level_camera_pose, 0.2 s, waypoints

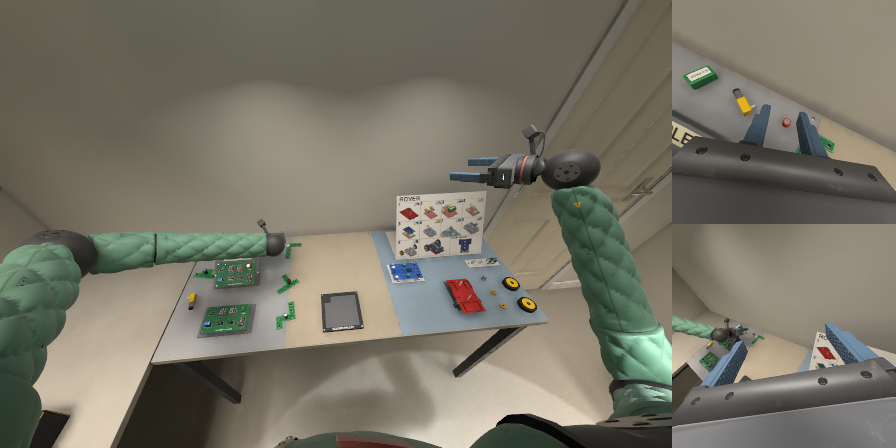R 361 308 571, -66 34 67, 72 1 70, 110. L -299 732 718, -31 58 75, 92 0 39, 38. Base. Camera 840, 0 67 74, 100 0 0
R590577393434534567572501570110 L425683429469558575592500539038 B500500500

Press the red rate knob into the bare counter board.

L428692435466558574591500542038
